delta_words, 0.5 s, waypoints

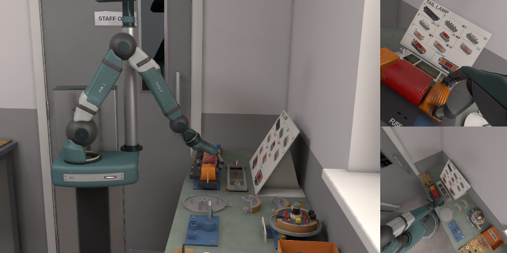R 81 562 1651, 3 97 25, 100 -1 -7, 51, tips 16 12 124, 24 79 125, 6 79 126. Base. Camera 627, 0 23 97, 100 -1 0

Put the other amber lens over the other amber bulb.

R down 1 open 21t500491500i500512500m500512500 B500500500
